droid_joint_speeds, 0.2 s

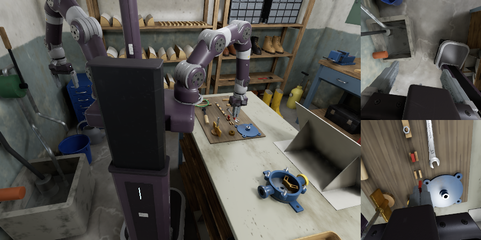R joints 50 43 25 97 0 14 -65, 304 -474 92, 1 -1 -100, 26 -96 1, 5. L joints 60 15 23 105 0 37 -60, 239 499 262, 0 0 -100, 0 -100 0, 94. Torso joints 801. Base. Camera -704 -206 716, 82 6 -56, 8 -100 2

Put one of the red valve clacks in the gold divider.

[0.62, -0.16, -0.03, 0.10, -0.06, 0.12, -0.14, 1.00, 0.00, 0.00, 0.00, 0.00, 0.00, 0.00, 0.00, 0.00, 0.000, 0.000, 0.000, 0.00]
